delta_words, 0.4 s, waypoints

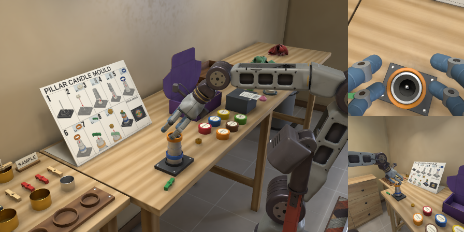R -6 545 1041, -58 80 16, 27 1 96, 55, tips 19 -35 147, 18 36 146, -18 35 147, -18 -35 147. Base. Camera 695, 0 43 90, 100 0 0

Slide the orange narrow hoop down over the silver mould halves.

R right 5 down 4 near 3 tipnear 5 tipright 19 close 20t500510500i500489500m500490500r500510500 B500500500
